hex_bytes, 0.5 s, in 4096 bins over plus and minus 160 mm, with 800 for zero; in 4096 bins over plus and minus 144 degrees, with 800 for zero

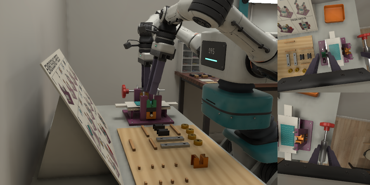R 34 250 1196, 0 100 0, -19 0 98, 29. L 50 199 973, -22 97 -4, -19 0 98, 38. Base. Camera 1122, 0 21 98, 100 -2 0

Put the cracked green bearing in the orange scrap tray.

800800800800800800D917AC7F89B9800800800B4F800800800
